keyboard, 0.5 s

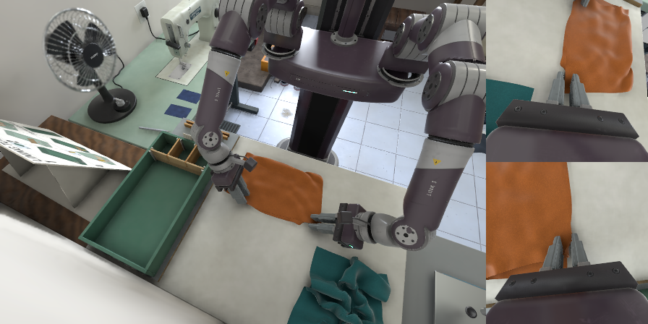R -27 635 293, 35 88 -31, -30 -21 -93, 20. L 172 638 213, -64 70 32, 36 -10 93, 16. Base. Camera 657, -3 84 54, 100 4 0

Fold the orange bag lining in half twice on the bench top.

L> w2 x1
